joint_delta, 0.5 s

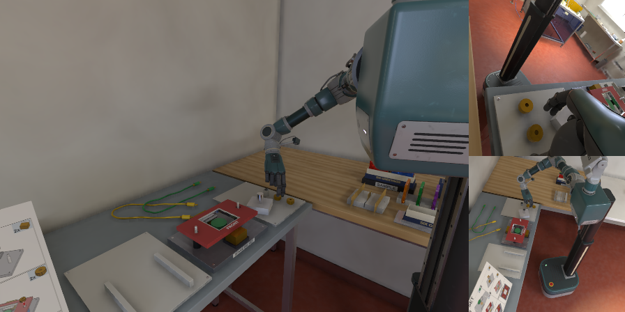R joints 22 83 -57 84 121 -72 -127, 303 -434 48, 0 -1 -100, -34 94 -1, 71, tips 15 4 124, 24 90 125, 7 90 125, -10 40 66, -22 39 59. Torso joints 854. Base. Camera 185 488 477, 29 -91 -31, -95 -30 -1

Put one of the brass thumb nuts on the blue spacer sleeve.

R490460495458484512482482t500510500i500490500m500491500r500500500l500500500 B500500500
